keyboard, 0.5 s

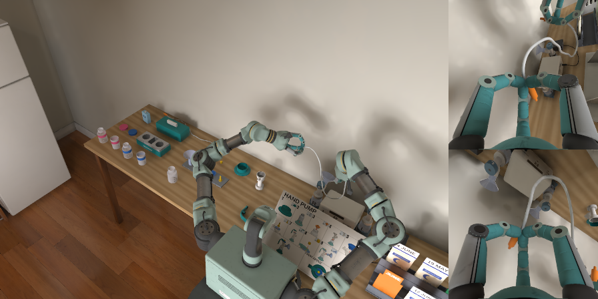R 540 1077 1033, 29 85 45, -83 -1 55, 0, tips 0 -13 131, 5 3 135, -5 2 135. L 373 1036 1178, 93 36 -5, -8 7 -99, 0, tips 0 13 132, 6 -2 134, -4 -3 134. Base. Camera 1468, 1 67 75, 100 -1 0

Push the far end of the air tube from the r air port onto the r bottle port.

R> z6 L> z6 B 6 -17 0.2
